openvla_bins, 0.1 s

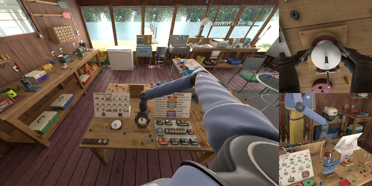R 31 316 1021, -1 77 63, -98 -15 16, 91, tips 0 -58 177, 15 56 178, -15 56 178. Base. Camera 937, 0 -77 -63

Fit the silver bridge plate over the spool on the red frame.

128 124 125 128 128 128 153 128 128 128 128 128 128 128 128 128 128 128 128
